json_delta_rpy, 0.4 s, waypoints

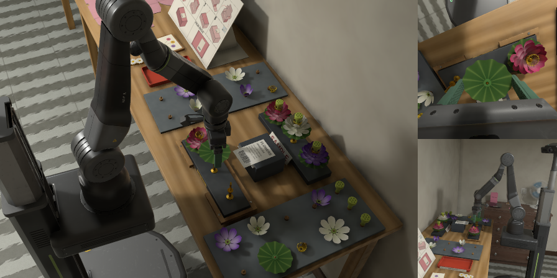R 401 -7 928, 0 0 -100, 17 98 0, 97. Base. Camera 65 -868 2060, 23 61 -76, 94 -34 0

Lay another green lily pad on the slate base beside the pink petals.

{"arm": {"position": {"x": 0.2, "y": -0.1, "z": -23.4}, "grip": 0.83}, "base": {"forward": 0.1, "left": 0.2, "turn_left": 0.0}}
